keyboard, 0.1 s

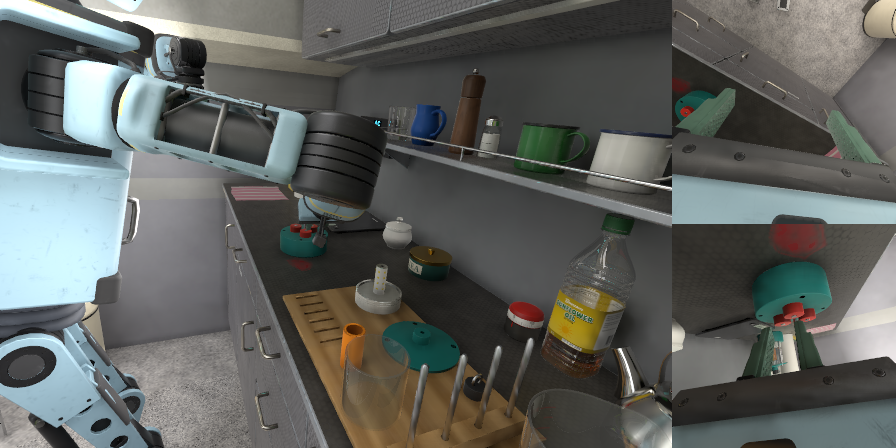R -29 298 855, -17 63 76, -97 1 -22, 26. L -384 114 979, 0 100 0, -66 0 75, 110. Base. Camera 402, 3 32 95, 100 -8 0

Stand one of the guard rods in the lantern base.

R> d13 r4 s22 k2 e2
